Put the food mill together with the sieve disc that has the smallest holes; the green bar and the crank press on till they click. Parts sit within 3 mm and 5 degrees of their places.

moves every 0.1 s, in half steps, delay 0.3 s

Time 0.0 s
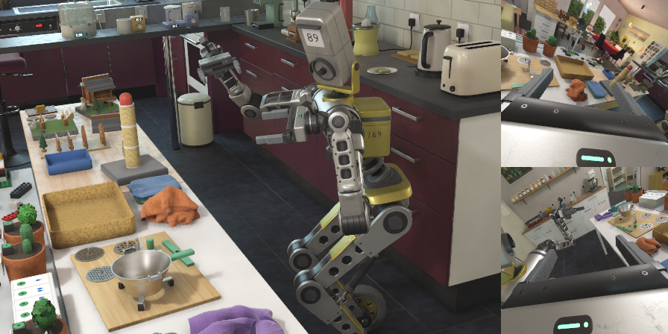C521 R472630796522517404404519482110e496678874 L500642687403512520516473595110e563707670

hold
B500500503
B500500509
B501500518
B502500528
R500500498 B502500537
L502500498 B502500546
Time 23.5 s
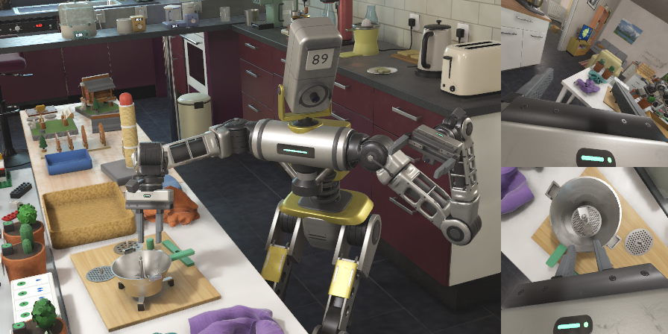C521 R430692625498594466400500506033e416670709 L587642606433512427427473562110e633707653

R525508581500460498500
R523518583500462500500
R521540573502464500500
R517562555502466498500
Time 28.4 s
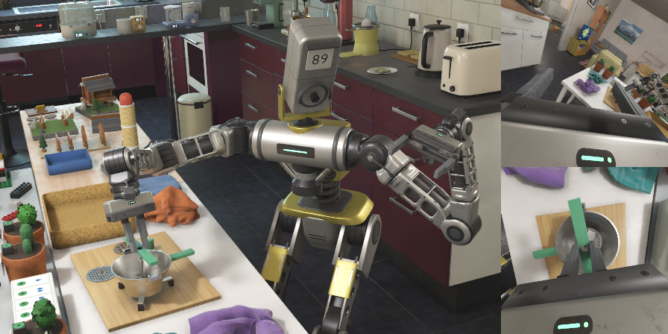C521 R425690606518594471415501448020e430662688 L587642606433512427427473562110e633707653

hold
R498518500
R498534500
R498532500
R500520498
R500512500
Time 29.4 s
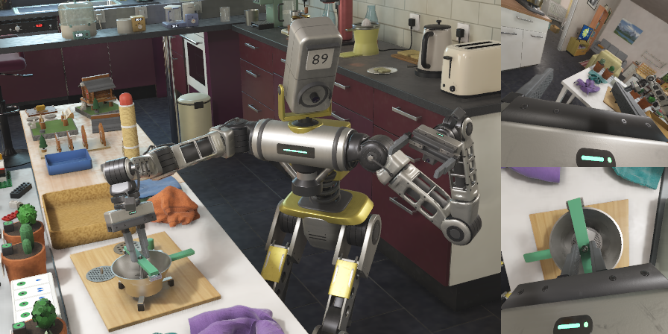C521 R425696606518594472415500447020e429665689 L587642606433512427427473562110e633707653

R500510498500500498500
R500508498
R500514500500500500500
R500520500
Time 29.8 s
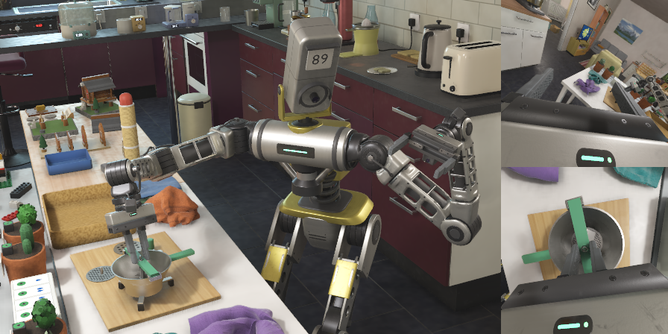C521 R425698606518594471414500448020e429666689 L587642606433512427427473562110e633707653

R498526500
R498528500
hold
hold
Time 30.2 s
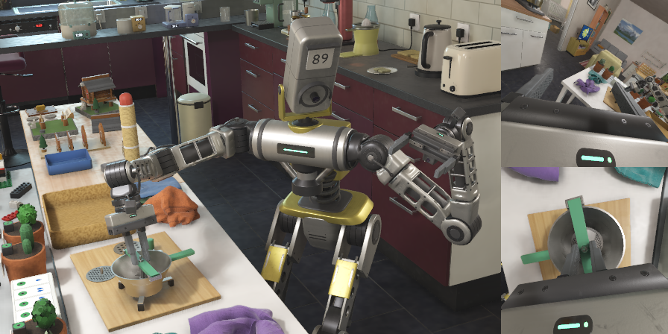C521 R425698606518594471414500448020e429667689 L587642607433512427427473562110e633707653

R498522500
R498516500
R498510500
R498504500
R498502500
R498502500500500500516
hold
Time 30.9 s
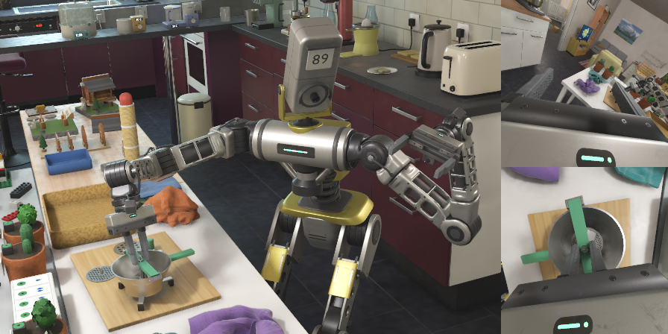C521 R425698606518594471415500448020e429667690 L587642606433512427427473562110e633707653

hold
R502498500
hold
hold
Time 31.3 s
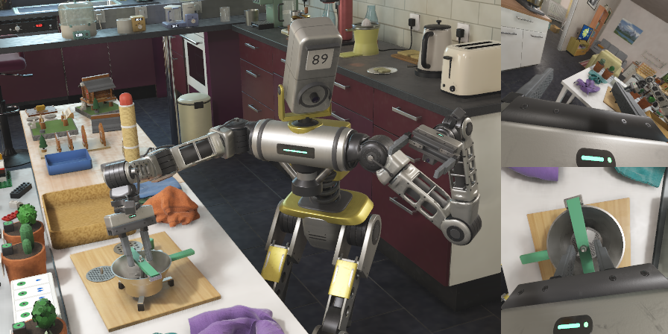C521 R424699606518594470414500448036e428667690 L587642606433512427427473562110e633707652

hold
R500484500
R500468504
R502464534500508500500
R504472570500516500500
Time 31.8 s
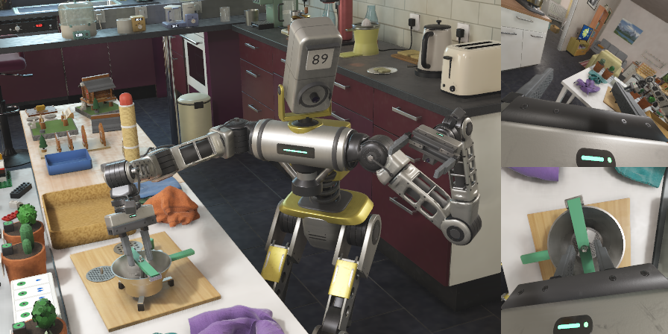C521 R425698606518594471415500448036e428667690 L587642606433512427427473562110e633707652

R504486594500522500500
R506496602502526500503
R509500606502528500500
R509504608502530500500
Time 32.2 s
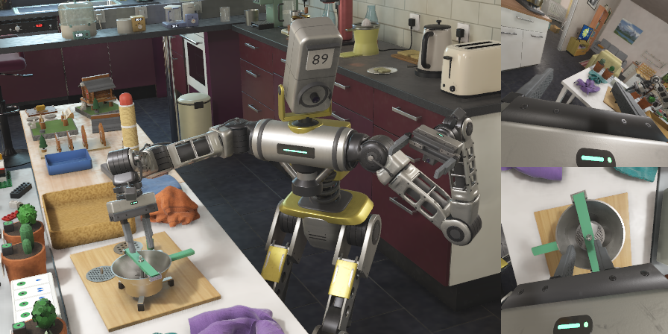C521 R425691613516594469412500453036e423667697 L587642606433512427427473562110e633707652

R507510606502530500500
R506520600502528498500
R505544580500526498500
R503564554500522500500
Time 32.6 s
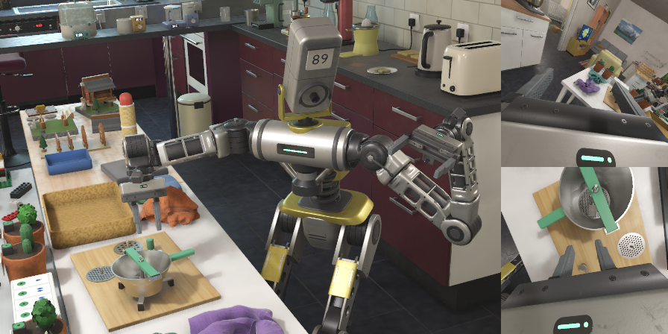C521 R427691635509594467404499473039e413671718 L587642606433512427427473562110e633707652

R502562526502514500500
R501546508502506498500
R500524500
R500508500500502500500
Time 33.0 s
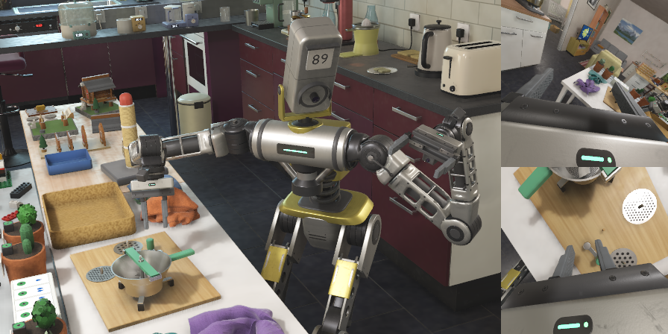C521 R428699652502594465400499492039e410674737 L587642606433512427427473562110e633707653

hold
hold
hold
hold
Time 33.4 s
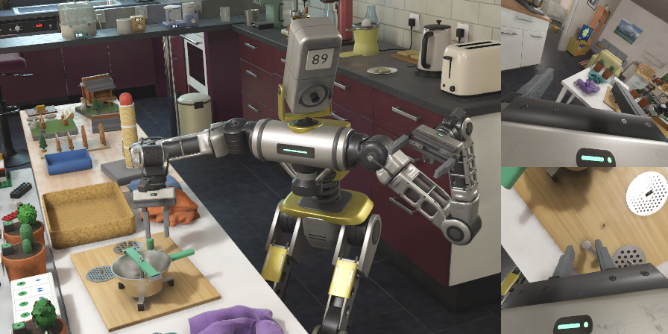C521 R428706653502594466400500495039e410676739 L587642606433512427427473562110e633707652

hold
R498512500500498500500
R498528500
R498542500
R500546500
R500542500
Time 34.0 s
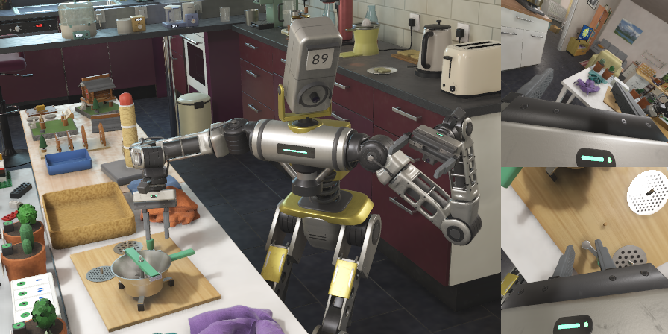C521 R428708653502594466400500495039e410676739 L587642606433512427427473562110e633707652

R500532500
R500518500
hold
hold
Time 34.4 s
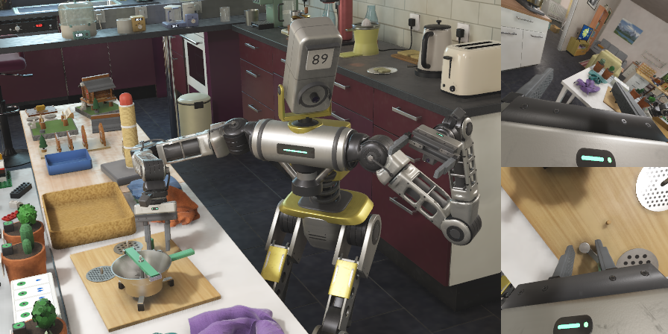C521 R428717653502594466400500495039e411679741 L587642606433512427427473562110e633707652

R500500500500500500461
hold
hold
hold
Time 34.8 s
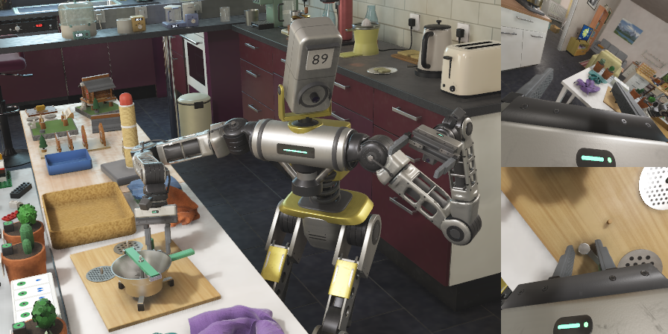C521 R428718653502594466400500495037e411679741 L587642606433512427427473562110e633707652

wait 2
R500484500
R500464500
R500438496500504500500
R499420490500510500500
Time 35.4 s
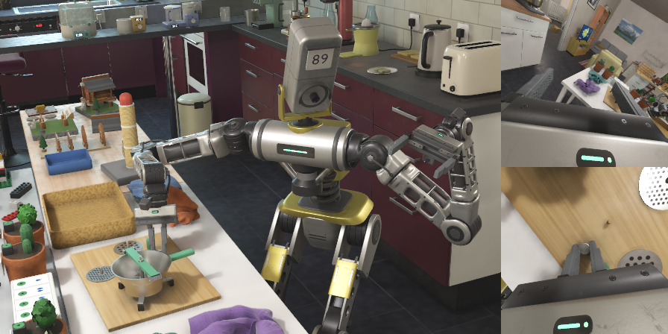C521 R428718653502594466400500495019e411679741 L587642606433512427427473562110e633707652

R499410478500512500500
R496410464500514500500
R496422444502516500500
R495436426500518502500
